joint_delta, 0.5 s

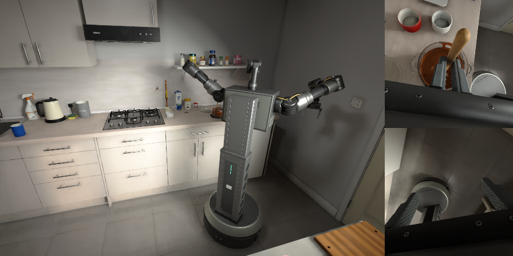R joints 120 40 -126 88 -75 23 134, 562 -388 1078, 0 0 -100, 0 -100 0, 110. L joints 8 124 -29 118 -12 26 -86, 444 480 1157, 52 -42 -74, -62 -78 0, 11. Torso joints 777. Base. Camera -1307 -431 1618, 75 53 -40, 58 -81 1

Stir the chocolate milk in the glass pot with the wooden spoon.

R499499500498501500499500 L500500499501500501499489 B500500501
